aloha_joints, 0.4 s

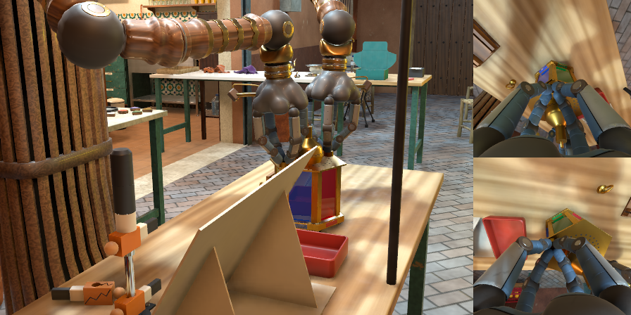R joints 33 58 -94 103 57 -88 19, 607 -12 179, 4 9 -99, 63 77 10, 10, tips 0 -14 179, 15 1 179, 1 15 179, -14 4 178. L joints 35 85 -115 94 86 -62 -110, 668 133 180, -3 -8 -100, 99 17 -4, 9, tips 0 13 178, 9 -3 176, -1 -16 180, -16 1 180. Torso joints 521. Base. Camera 1032 -1125 474, -43 87 -24, 90 44 -2
[0.609, 1.475, -2.012, 1.636, 1.508, -1.085, -1.927, 0.05, 0.000, 0.013, 0.178, 0.009, -0.003, 0.176, -0.001, -0.016, 0.180, -0.016, 0.001, 0.180, 0.581, 1.008, -1.642, 1.791, 0.997, -1.528, 0.326, 0.05, 0.000, -0.014, 0.179, 0.015, 0.001, 0.179, 0.001, 0.015, 0.179, -0.014, 0.004, 0.178, 0.521, 0.000, 0.000, 0.000]

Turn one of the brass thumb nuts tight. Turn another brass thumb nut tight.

[0.599, 1.465, -2.031, 1.618, 1.512, -1.061, -2.533, 0.06, 0.000, 0.016, 0.181, 0.026, 0.014, 0.183, 0.000, -0.014, 0.179, -0.013, -0.001, 0.179, 0.581, 0.893, -1.558, 1.773, 0.905, -1.614, 0.846, 0.03, 0.000, -0.013, 0.179, 0.015, 0.009, 0.180, -0.002, 0.012, 0.178, -0.008, -0.003, 0.176, 0.518, 0.000, 0.000, 0.000]
